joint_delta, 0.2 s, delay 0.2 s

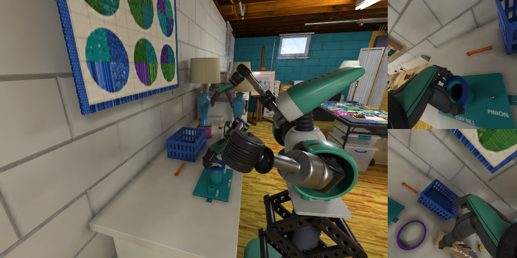R joints 144 62 -87 108 97 -98 48, 441 -229 330, 0 0 -100, 100 0 0, 96, tips 15 -12 123, 21 106 124, 4 106 125, -13 107 122, -28 104 102. L joints 124 30 -97 125 78 -103 120, 422 57 105, 2 1 -100, -86 -50 -2, 85, tips 15 2 125, 21 -98 126, 4 -99 125, -12 -94 122, -27 -95 107. Torso joints 207. Base. Camera 303 800 548, 28 -90 -34, -96 -29 -1

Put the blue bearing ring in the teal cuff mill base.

R499501499502499502500500 L514486452508488529525485t500483501i499512502m500505500r500500500l500500500 T501 B500500500
